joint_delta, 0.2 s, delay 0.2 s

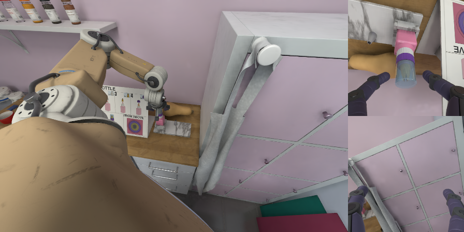R joints -35 46 67 140 -47 22 -166, 334 -340 451, 78 63 -7, 55 -73 -40, 126, tips 0 -74 146, 0 74 147. L joints 103 66 -128 122 -76 -40 109, 343 508 170, 32 43 -85, -80 61 0, 56, tips 0 37 146, 0 -36 147. Torso joints 678. Base. Head 49 47. Camera 66 60 668, 45 52 -73, 75 -66 0

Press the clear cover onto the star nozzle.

R500500499499500500500500 L600446471578414573631504t500502500i500498500 B500500500 E499500
